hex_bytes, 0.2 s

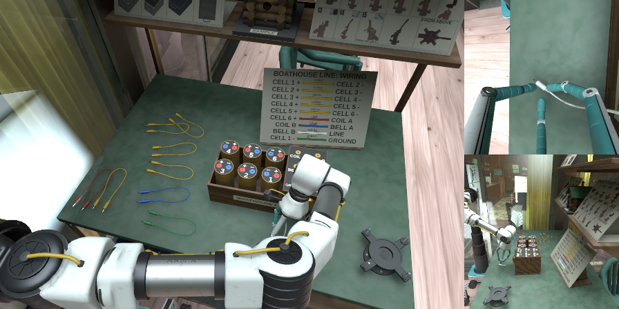R 114 944 397, -23 94 -24, 66 34 67, 22, tips 0 -17 200, 15 9 200, -15 8 199. Base. Camera 992, -3 78 62, 100 3 0

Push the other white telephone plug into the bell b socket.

805809801800800800DFD800800800800800800800800800800800800
